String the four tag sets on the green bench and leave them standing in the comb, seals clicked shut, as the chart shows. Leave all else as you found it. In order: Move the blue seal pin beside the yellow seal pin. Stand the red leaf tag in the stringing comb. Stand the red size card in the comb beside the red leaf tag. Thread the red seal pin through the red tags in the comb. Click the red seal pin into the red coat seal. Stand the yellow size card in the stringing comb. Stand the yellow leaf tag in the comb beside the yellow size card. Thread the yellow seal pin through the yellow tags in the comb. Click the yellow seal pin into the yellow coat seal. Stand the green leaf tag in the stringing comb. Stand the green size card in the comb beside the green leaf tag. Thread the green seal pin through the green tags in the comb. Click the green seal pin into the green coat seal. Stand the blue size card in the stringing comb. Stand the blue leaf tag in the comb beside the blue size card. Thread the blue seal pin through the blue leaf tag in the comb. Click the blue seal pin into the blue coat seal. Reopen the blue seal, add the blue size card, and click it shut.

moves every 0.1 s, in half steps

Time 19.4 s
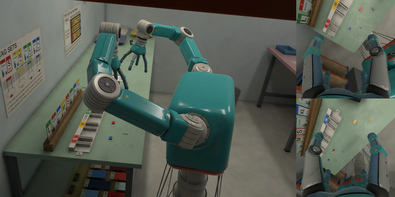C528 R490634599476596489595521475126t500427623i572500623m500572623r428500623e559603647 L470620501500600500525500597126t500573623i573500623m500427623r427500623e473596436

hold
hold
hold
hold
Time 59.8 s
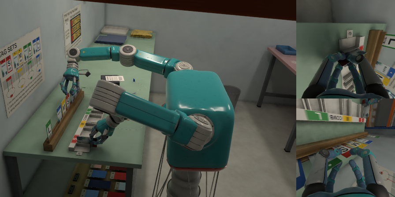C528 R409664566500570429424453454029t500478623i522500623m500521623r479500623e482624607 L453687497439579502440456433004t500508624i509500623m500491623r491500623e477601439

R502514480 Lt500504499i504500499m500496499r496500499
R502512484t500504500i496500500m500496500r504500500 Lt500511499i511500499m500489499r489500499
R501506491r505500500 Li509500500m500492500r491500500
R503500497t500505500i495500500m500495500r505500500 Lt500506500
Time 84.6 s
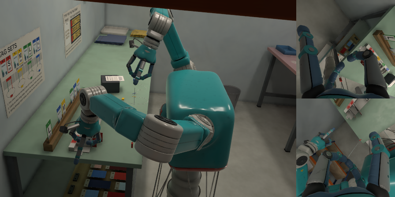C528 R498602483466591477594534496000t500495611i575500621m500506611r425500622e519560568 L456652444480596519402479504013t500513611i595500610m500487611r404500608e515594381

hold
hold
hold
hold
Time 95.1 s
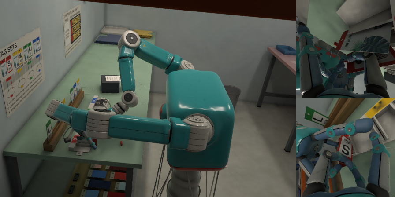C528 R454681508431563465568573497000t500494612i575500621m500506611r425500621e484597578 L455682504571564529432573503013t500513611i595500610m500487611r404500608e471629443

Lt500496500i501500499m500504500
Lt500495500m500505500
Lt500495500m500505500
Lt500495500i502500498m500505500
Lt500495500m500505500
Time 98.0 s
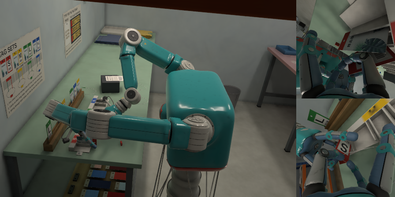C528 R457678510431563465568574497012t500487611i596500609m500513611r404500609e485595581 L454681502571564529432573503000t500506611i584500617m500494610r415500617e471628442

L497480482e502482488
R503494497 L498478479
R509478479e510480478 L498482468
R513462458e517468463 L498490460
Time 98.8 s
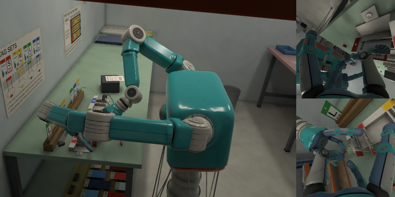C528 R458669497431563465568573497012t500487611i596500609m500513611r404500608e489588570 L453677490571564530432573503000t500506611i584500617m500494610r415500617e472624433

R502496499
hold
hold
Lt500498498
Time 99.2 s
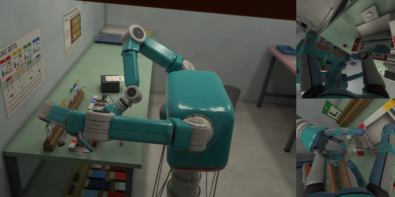C528 R458669497431563465568573497012t500487611i596500609m500513611r404500608e489588570 L453676491571564529432573503000t500506611i584500617m500494610r415500617e472624433

R500500500
R490508496
R480518493 Lt500498499
R477522492 L502498499
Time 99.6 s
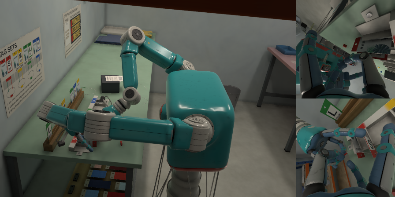C528 R456671496431563465568573497012t500487611i596500609m500513611r404500608e488590569 L453676491571564529432573503000t500506610i584500617m500494610r415500617e472624433

R481518491
R488512492
R491506495
R497502499e500502494 Lm500503499
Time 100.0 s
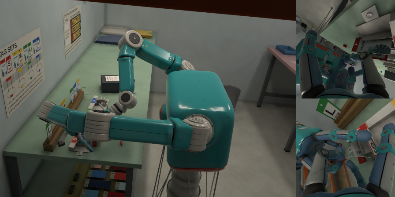C528 R452675494431563465568573497012t500487611i596500609m500513611r404500608e486594568 L453677491571564529432573503000t500505610i584500617m500494610r415500617e472624433

hold
R502496499
Rt500505500m500495500 Lm500504498
hold
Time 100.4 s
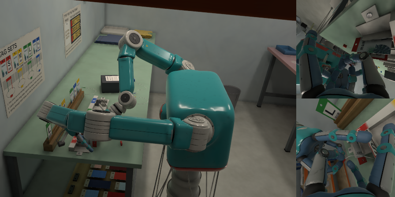C528 R452675494431563465568573497010t500488611i596500609m500512611r404500608e486594567 L453677491571564529432573503000t500505610i584500617m500495611r415500617e472624433

Rt500505500m500495500 Lt500498499
Rt500500499m500494500
Rt500499500m500494500
Rt500503498m500496497r501500501
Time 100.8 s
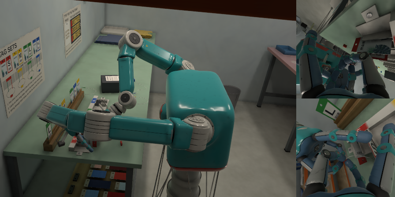C528 R452675494431563465568573497002t500491611i596500609m500506612r404500608e486594567 L453677491571564529432573503000t500506611i584500617m500495611r415500617e472624433

Rt500508495i496500503m500492492r504500504
R503494501t500512491i495500504m500488487r505500504
R505494502t500511492i495500504m500486487r505500504
R503496501i495500504r505500504
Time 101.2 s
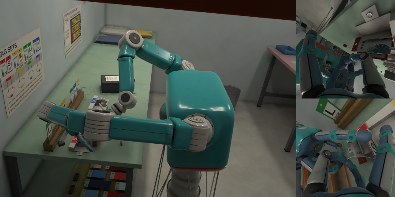C528 R452675494431563465568573497000t500494610i592500612m500506610r408500612e486594567 L453676491571564529432573503000t500505611i584500617m500494611r415500617e472624433

R499498498i495500504r505500504 Lm500504497r501500500
R497500497i494500504r506500504 Lt500497498i499500501m500505496r502500501
R497500497i494500504r506500504 Lt500498498m500504497
R499500498i494500504m500486489r506500504 Li500500501
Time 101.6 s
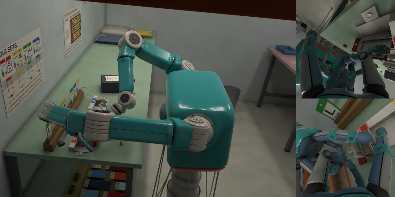C528 R452675494431563465568573497000t500494610i587500616m500505610r414500616e486594567 L453676490571565529432573503000t500505611i584500617m500495611r417500618e472624433

Ri494500503r506500503
Ri494500503 Lt500497498i499500501m500505497
Li500500499m500503498
Ri495500502r504500502 Li502500499m500504497
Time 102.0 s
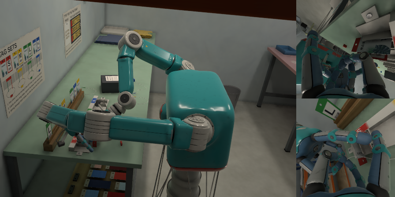C528 R452675494431563465568573497000t500494610i579500620m500505610r421500620e486594567 L453677490571564529432573503000t500506611i583500618m500495611r417500618e472624433

Lt500496497i500500499r501500501
Lt500497498i498500501
Rt500508495m500488492r502500501 Lt500499499i498500501m500501499r501500500
Rt500507495m500490492 Lt500501500m500499500r500500499
Rt500506496m500490493 Lt500503500m500497500r499500499
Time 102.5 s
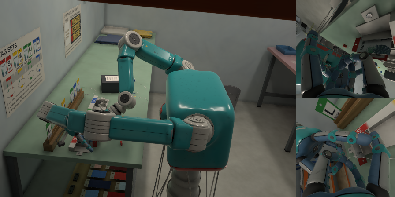C528 R452675494431563465568573497000t500494610i576500621m500506610r424500622e486594567 L453677490571564529432573503000t500506611i583500618m500495611r419500619e472624433

Rm500491493 Lt500504500m500496500
Rm500491494 Lt500505500i501500500m500494500r498500499
Lt500506501i507500496m500495501r494500496
Lt500506501i509500494r490500494
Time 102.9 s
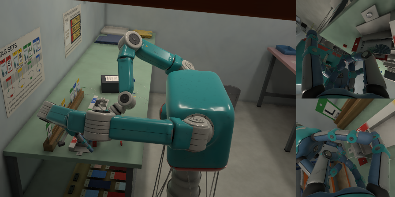C528 R452675494431563464568573497000t500494610i576500621m500506611r424500622e486595567 L453676491571564529432573503008t500511611i586500617m500490611r416500617e472624433

Rt500505496m500491494 Lt500502501i506500496r490500493
Lr493500495
L501496497i503500497m500499500r497500497
L497492493r497500497
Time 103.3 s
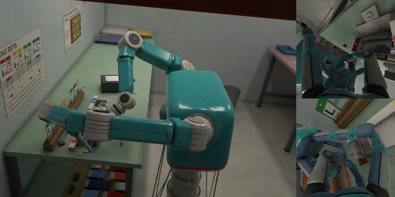C528 R452675494431563465568573497000t500494610i576500621m500506611r424500622e486595567 L453676491571564529432573503012t500513611i591500613m500488611r407500612e472624433

L493490488
Rm500492494 L490488487
R503496501501500497500 L491484484500500504500t500504500m500495500
R509496505503502492500 L495474478500500515500t500506500m500494500
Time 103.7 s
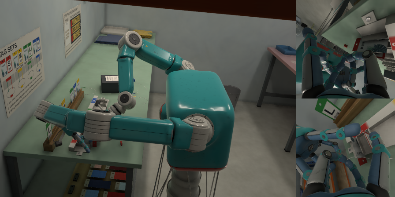C528 R452675494431563465568573497000t500494610i576500621m500506611r424500622e486594567 L451675488570565529432573503012t500513612i590500614m500487611r408500612e472623432

R517496508507504486500 L500462470499498529500
R525504513513508475500e518472490 L504450459498498542500
R529512518516510465500e519472488 L509446450497500549500
R533520521517510463500 L513452443494502552500
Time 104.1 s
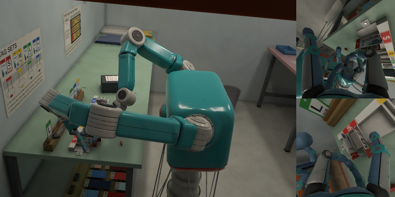C528 R456677497440575473578562499000t500494610i576500621m500506611r424500622e489589566 L451667480552580529416554502024t500519612i590500614m500482611r408500612e479607417

R529524522519510462500 L516458439492502553500
R521528519519510462500 L519462438492502553500
R511528515519510462500 L520464435493504551500
R498530512518510464500 L520466435493504551500
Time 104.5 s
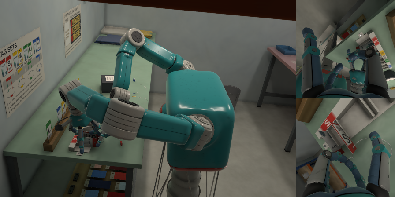C528 R461684502466593490594535499000t500494610i576500621m500506611r424500622e488592565 L454658465512597523401511502024t500519612i590500614m500482611r408500612e494595399

R489528509514510470500 L520468439492502549500
R487520505509508479500 L517472454493502540500e568482450
R489512505505504487500 L513480469495502528500
R494506502504502494500 L506488484497502514500
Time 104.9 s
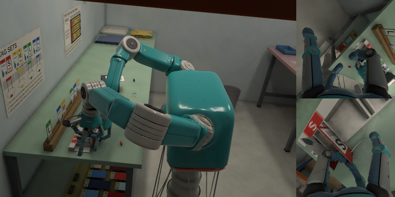C528 R459689503482598498598518496000t500494610i576500621m500506611r424500622e484601565 L456652454482597519402481504024t500519612i590500614m500482611r408500612e509591387

hold
L502498499
R501496502
hold
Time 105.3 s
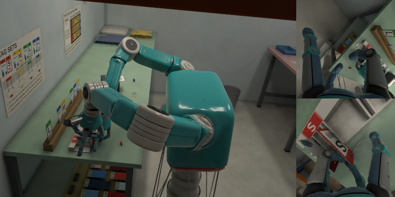C528 R458690503483598499598517496000t500494610i576500621m500506611r424500622e483601564 L456652454480596518402479504024t500519612i590500614m500482611r408500612e510591386

hold
hold
R524496494500506494500
R545496488499510487500
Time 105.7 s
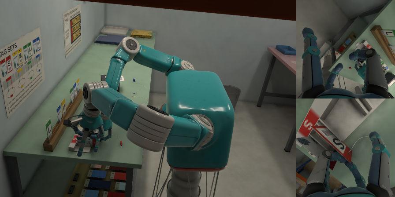C528 R462689502486599500599514493000t500494610i576500621m500506611r424500622e484601564 L456652454480596518402479504024t500519612i590500614m500482611r408500612e510591386

R555510486500514478500
R554528488500518474500
R534528494499512483500
R513518499500504494500
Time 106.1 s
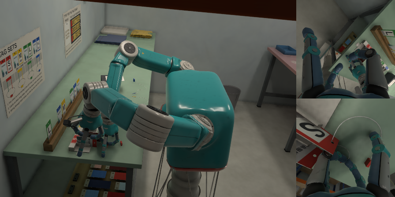C528 R470694500499600500599501483000t500494610i576500621m500506611r424500622e482605562 L456652454481596518402479504024t500519612i590500614m500482611r408500612e509591386

R503512501
R502508499t500505497i499500501
R502508499t500502498i502500499m500495496r496500498
Rt500497500i509500495m500502499r491500495
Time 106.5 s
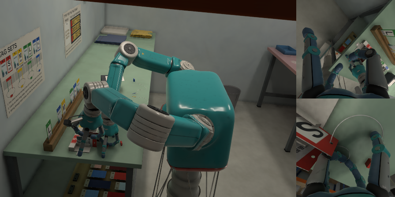C528 R471695500500600499599500483000t500493610i577500621m500506611r423500621e482606563 L456652454480596518402479504024t500519612i590500614m500482611r408500612e509591386

Rt500493501i513500493m500506500r486500492
Ri514500492m500507501
R501502502t500495501i511500492m500506501r490500493
Rt500498500i510500492r492500493
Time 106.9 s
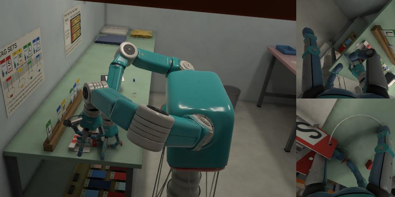C528 R471696500500600500599500483011t500487611i590500613m500512611r410500614e482607562 L456652454481596518402479504024t500519612i590500614m500482611r408500612e509591386

Ri506500495m500501500r490500491
Rr495500495
Rr498500499
hold
